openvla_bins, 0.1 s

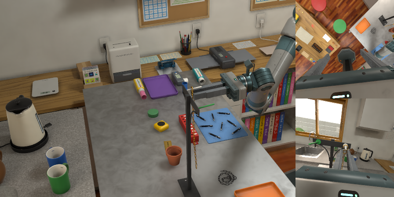R 170 -16 1317, -97 21 -12, -21 -51 83, 17. L 695 -123 1126, 7 85 53, -92 -14 36, 128. Camera 1996, -7 -85 -53

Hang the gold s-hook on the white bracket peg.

128 129 129 128 128 128 0 128 128 128 128 128 128 255
